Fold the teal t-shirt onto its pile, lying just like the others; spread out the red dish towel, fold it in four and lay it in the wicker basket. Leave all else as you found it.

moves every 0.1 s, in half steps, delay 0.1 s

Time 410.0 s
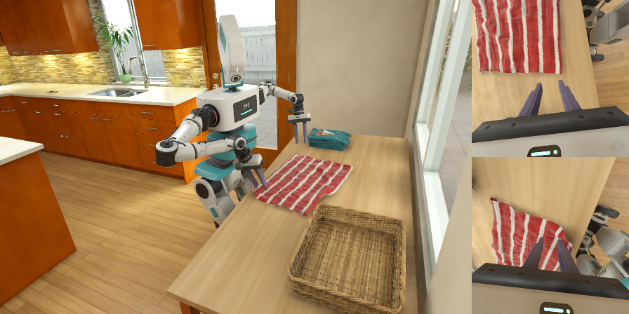C524 R519673546536592515415525547035e428604502 L590672664505596471415519549043e546603746

hold
hold
R505498503497496501500 L503496492500506500503
R509494508496492502503 L508494484501510498500
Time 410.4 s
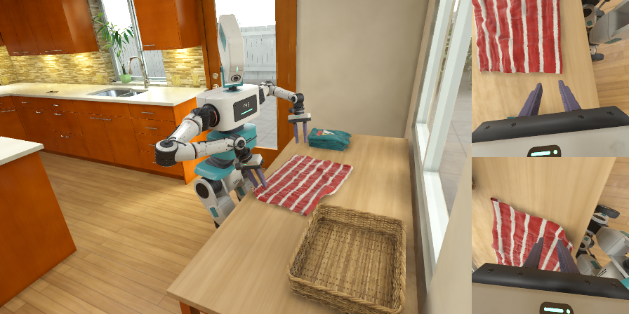C524 R519673546536592515415525547035e428604502 L590672663504596471415519550043e546603746

R514490512494486501500 L516490472503516495500
R517488514492480502505 L522486464504520493505
R524488518491476503500 L526484455506524492500
R526488522489474505500 L526486448508528491500
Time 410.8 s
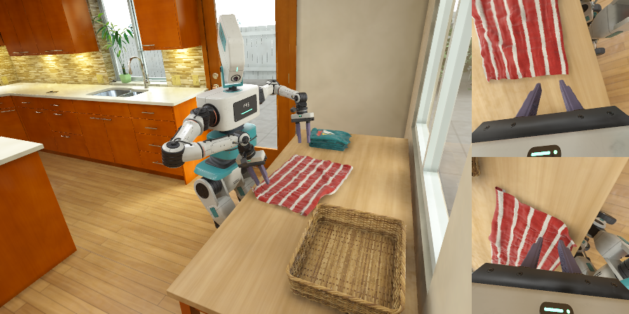C524 R522671549533593514410526534040e435605500 L594669657504596473423520561048e555601743

R525488524489474505500 L527486443508530491500
R526488525488472504505 L526486440506530492504
R525490527488472504500 L524490439506530492500
R525492527489474505500e569492498 L524492439507528490500
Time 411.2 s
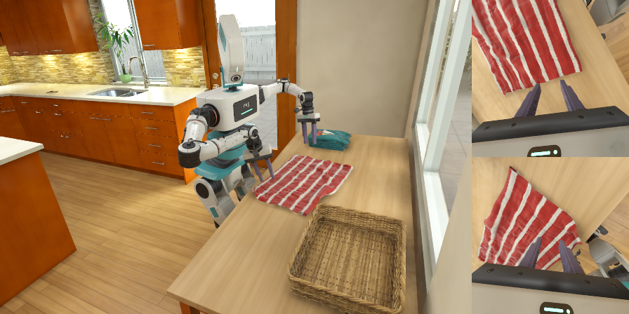C524 R528669555527596512404525513045e450606498 L600666644505597478440520577052e573597733

R525494527491474503500e570486504 L523492438507528490500
R525494527489472502504e568492507 L521492437506530492504
R524496528488472504500 L521494434506530492500
R524496528489474505500 L519496433504530491500
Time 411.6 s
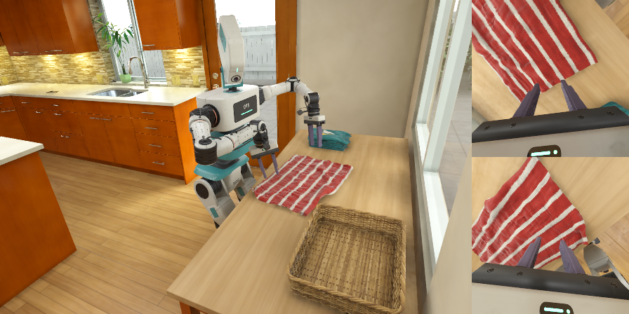C524 R533667561522597509403523491049e466604499 L605665631507598482460519590056e586593718

R523500530491474503500 L517500432504530491500
R523500530491476503500 L518502430506530492500e536482423
R523502530493478503500 L518502427506530492500
R524502533493478503503 L516504426503530492500
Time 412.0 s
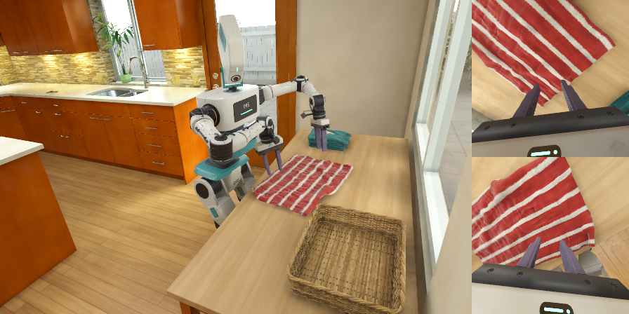C524 R538667567517598505406518471049e480603503 L609665615509598485483516597056e596590702

R524504533493476503500 L513506424503530492500
R524506533493476503500 L513508424504530493500
R524508533493478503500 L511508420504530493500
R522510535493478503500 L510512417503530492500
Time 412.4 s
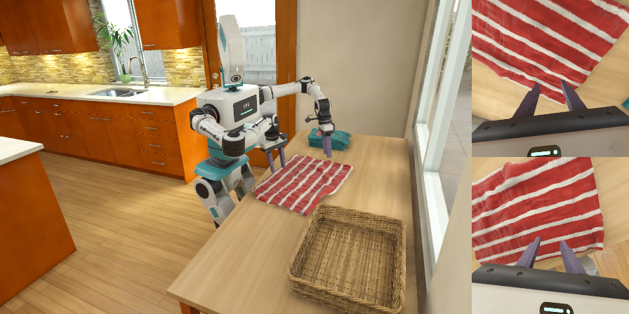C524 R543668575514599503412514454052e492603509 L612666599510599487507513599056e601588684

R522512535493478503500 L510514417504530491500
R524512536493478503500 L510514415504530491500
R524514536493478503500 L507516411503530492500
R523514537493478503503e544496539 L506518410503530492500
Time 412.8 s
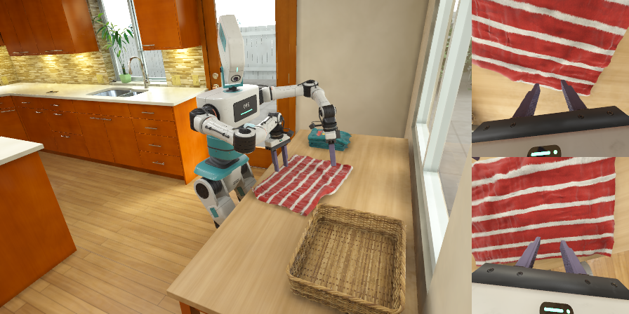C524 R548671582511599499421509439052e503603516 L614669580513598488530508595056e602590665

R523516537493478503500e541496540 L504522409504530493500
R523518537493478503500 L504522409503530492500
R521518533493480503500 L501522416503526492500
R516516530494482501500 L502518426503522492500
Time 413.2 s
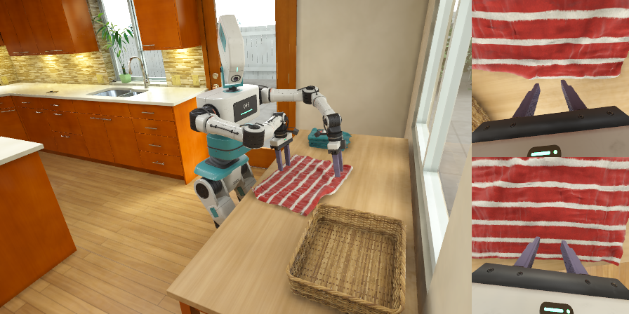C524 R553675591509600496432503427055e512603526 L615674560515598488551503586056e597594644

R513510523497486501500 L502514443502518494500
R509508516499492502500 L503510461501512496500
R504504508500496500500 L501506481
R501502503 L500502493498502499500
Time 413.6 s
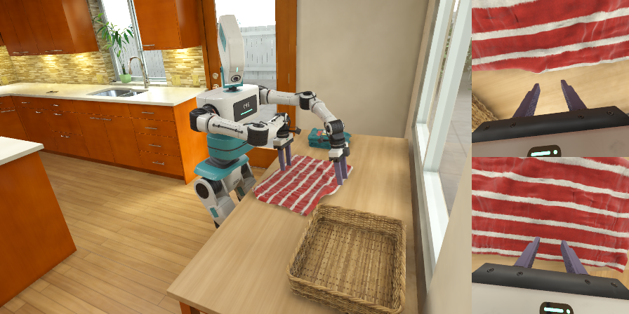C524 R556677595508600494439500421055e516604532 L616677549516598488561499580056e590598630

R500500500
L502500501
hold
hold
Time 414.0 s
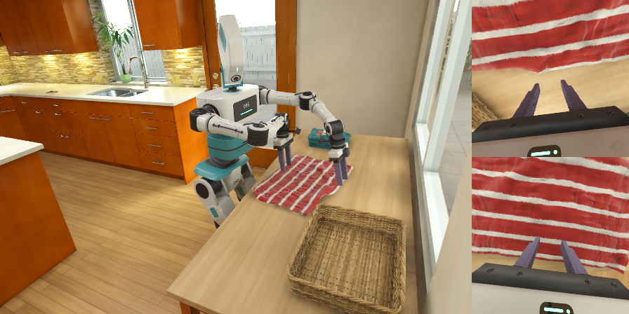C524 R556677595509599494439501421055e516604532 L616677549517598488561500579056e590598630

B496500500
B484500500
B472500500
B467500500
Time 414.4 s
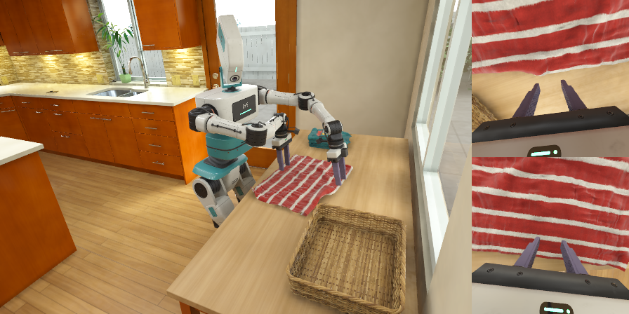C524 R553677597508600495439501421055e514604533 L613678551516598488561500579056e588598632

B475500500
hold
hold
hold
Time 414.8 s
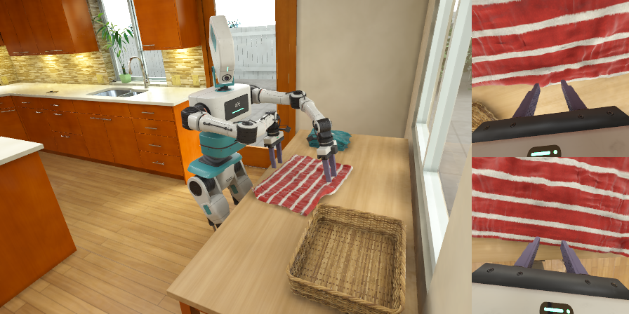C524 R545677603509599494439501421055e506604540 L605677557517598487561500579056e580598638

hold
hold
hold
R500506500 L500506500
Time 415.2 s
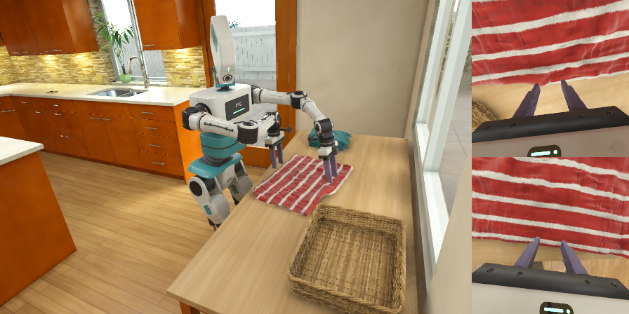C524 R546677602509599494439501421055e507604539 L606677557517598488561500579056e580598638

R500512500 L500512500
R500518500 L500518500
R500524500 L500524500
R502530501 L500530500
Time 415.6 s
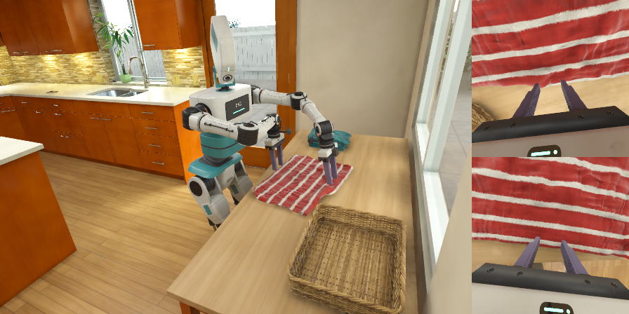C524 R546680602509599494439501421055e506605539 L606680556517598487561500579056e580599637

R502534501 L502534501
R500532500 L500530500
R500526500 L499526502
R500520500 L500520500
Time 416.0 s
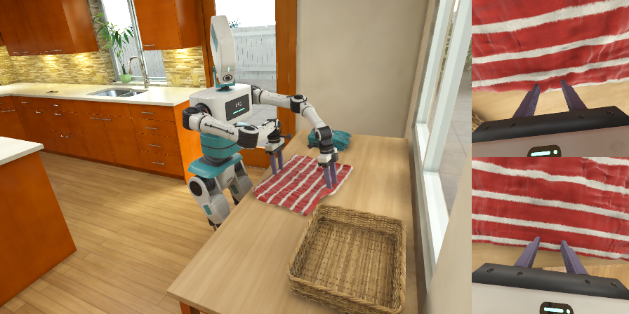C524 R546687603508599494439501421055e506609540 L606687557516598488561500579056e579603637

R500514500 L500514500
L500508500
R500502500
hold
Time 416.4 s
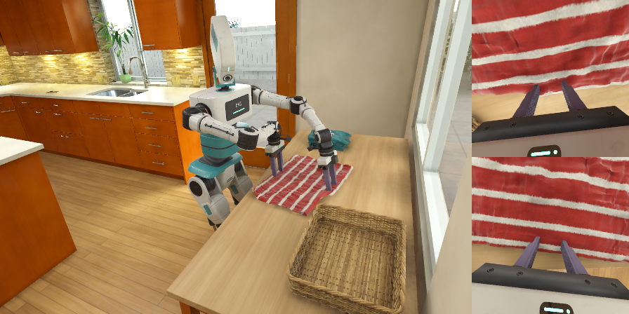C524 R546689603509599494439501421055e506611540 L606689557517598488561500579056e579604636

R500500500499500502500
hold
hold
hold
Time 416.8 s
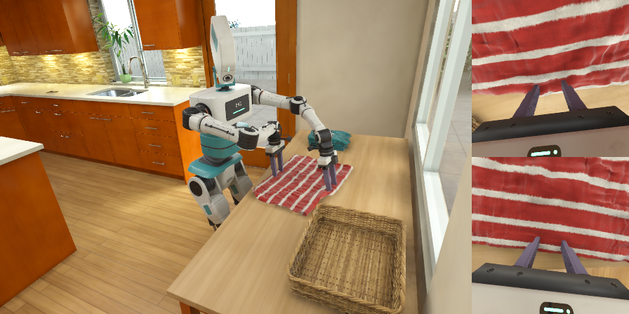C524 R546689603508599494439500421055e506611541 L606689557517598488561500579056e579605636

R500502500 L500504500
R500504500 L501508498
R500506500 L501510498
L503512499
R500504500
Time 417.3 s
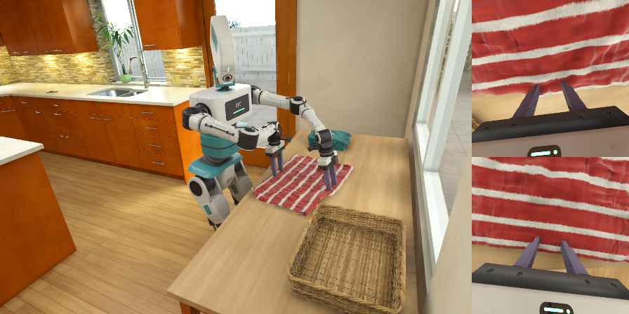C524 R546690603508599494439500421055e506611541 L606690557517598487561500579056e578605636

R500506500
R500506500 L500510500
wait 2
R500508500500500500493 L500510500500500500493
R500506500
hold
